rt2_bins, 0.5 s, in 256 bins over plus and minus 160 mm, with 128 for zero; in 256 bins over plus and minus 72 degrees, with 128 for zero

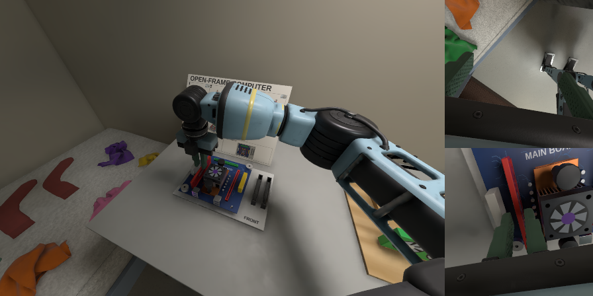R 562 -1 83, 0 0 -100, -53 -85 0, 16. L 358 460 102, -1 0 -100, 0 -100 0, 110. Base. Camera 220 -14 444, 74 -13 -66, -17 -99 0

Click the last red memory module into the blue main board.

0 84 79 159 128 128 128 219 128 128 128 128 128 128 0 128 128 128
